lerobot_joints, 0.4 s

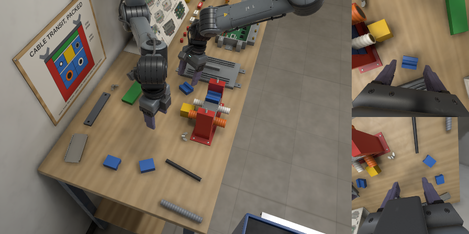R joints 0 5 -1 108 17 -108 -61, 421 -289 181, 0 0 -100, 70 -71 0, 60. L joints 59 -7 -125 97 -46 -44 -61, 184 -111 75, 12 -25 -96, -91 -42 -1, 70. Torso joints 746. Base. Camera 926 -366 894, -56 15 -81, 27 96 0
{"right_j1.pos": -0.2, "right_j2.pos": 5.3, "right_j3.pos": -0.7, "right_j4.pos": 107.7, "right_j5.pos": 17.4, "right_j6.pos": -108.1, "right_j7.pos": -60.5, "right_grip.pos": 63, "left_j1.pos": 59.3, "left_j2.pos": -6.7, "left_j3.pos": -125.3, "left_j4.pos": 97.4, "left_j5.pos": -46.1, "left_j6.pos": -43.5, "left_j7.pos": -60.6, "left_grip.pos": 74, "t1.pos": 745.8, "forward.pos": 0.0, "left.pos": 0.0, "turn_left.pos": 0.0}

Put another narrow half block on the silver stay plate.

{"right_j1.pos": -0.2, "right_j2.pos": 5.3, "right_j3.pos": -0.7, "right_j4.pos": 107.7, "right_j5.pos": 17.4, "right_j6.pos": -108.2, "right_j7.pos": -60.5, "right_grip.pos": 63, "left_j1.pos": 58.8, "left_j2.pos": -6.5, "left_j3.pos": -126.2, "left_j4.pos": 96.4, "left_j5.pos": -44.1, "left_j6.pos": -43.3, "left_j7.pos": -62.1, "left_grip.pos": 74, "t1.pos": 745.4, "forward.pos": 0.0, "left.pos": 0.0, "turn_left.pos": 0.0}
